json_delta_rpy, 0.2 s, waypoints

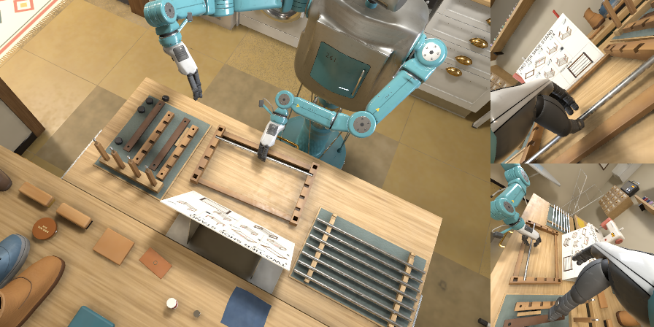R 571 -351 352, 0 0 -100, 42 91 0, 96, tips 15 -12 123, 21 106 124, 4 106 125. L 506 -80 50, 28 8 -96, -94 -19 -29, 20, tips 15 -29 124, 21 -65 125, 5 -64 125. Base. Camera 1100 150 1271, -38 -20 -90, -55 84 5

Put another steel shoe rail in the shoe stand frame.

{"right": {"position": {"x": 0.0, "y": 0.1, "z": 0.1}, "thumb": {"thumb_x": -0.1, "thumb_y": 0.1, "thumb_z": 0.0}}, "left": {"position": {"x": 2.8, "y": 24.0, "z": 17.0}, "rotation": {"roll": 0.1, "pitch": 0.0, "yaw": 0.0}, "thumb": {"thumb_x": 0.2, "thumb_y": 0.2, "thumb_z": 0.0}, "index": {"index_x": -0.1, "index_y": 0.1, "index_z": 0.0}, "middle": {"middle_x": 0.0, "middle_y": -0.1, "middle_z": 0.0}}, "base": {"forward": 0.0, "left": -0.2, "turn_left": 0.0}}
